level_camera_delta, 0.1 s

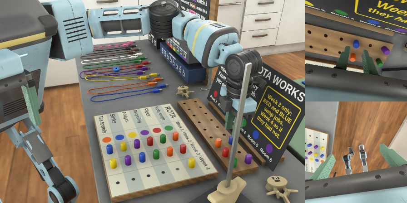R -247 264 356, 0 100 0, -69 0 -72, 110. L 229 493 670, 0 100 1, 29 1 -96, 30. Base. Camera 1307, -1 51 86, 100 1 0

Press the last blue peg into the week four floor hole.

R500500500 L505504504500500500500 B500500500
